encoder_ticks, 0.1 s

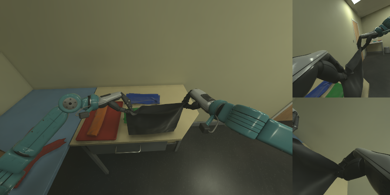R joints 42 61 -47 139 18 -60 65, 469 -175 1108, 46 23 -86, 85 18 50, 0, tips 16 41 125, 23 51 126, 4 48 126. L joints 33 38 -28 111 85 -53 0, 455 75 1087, -8 -66 -74, -71 56 -42, 0, tips 14 -39 125, 19 -51 126, 4 -49 126. Torso joints 383. Base. Head 0 41. Camera 128 0 1448, 75 0 -66, 0 -100 0
2528,2739,1513,3632,2251,1368,2784,0,16,41,125,23,51,126,4,48,126,2429,2479,1731,3313,3018,1450,2049,0,14,-39,125,19,-51,126,4,-49,126,383,0,0,2048,2048,2517

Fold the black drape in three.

2517,2740,1511,3631,2239,1375,2788,0,17,62,116,20,37,120,5,40,122,2418,2480,1730,3315,3017,1456,2042,0,17,-63,116,19,-37,120,5,-41,122,383,0,0,2048,2048,2517
